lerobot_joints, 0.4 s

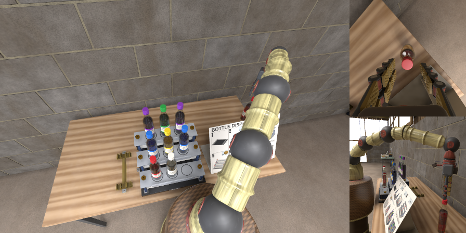R joints 60 55 10 40 0 75 -1, 447 -708 1003, 0 0 -100, -85 -53 0, 54. Torso joints 229. Base. Camera 43 144 1717, 55 -31 -77, -50 -87 0
{"j1.pos": 59.6, "j2.pos": 54.7, "j3.pos": 10.0, "j4.pos": 39.6, "j5.pos": 0.1, "j6.pos": 75.0, "j7.pos": -1.3, "grip.pos": 41, "t1.pos": 229.3, "forward.pos": 0.0, "left.pos": 0.0, "turn_left.pos": 0.0}

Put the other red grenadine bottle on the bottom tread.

{"j1.pos": 59.4, "j2.pos": 56.2, "j3.pos": 10.8, "j4.pos": 39.6, "j5.pos": -0.1, "j6.pos": 73.3, "j7.pos": -0.5, "grip.pos": 41, "t1.pos": 229.3, "forward.pos": 0.0, "left.pos": -0.2, "turn_left.pos": 0.0}
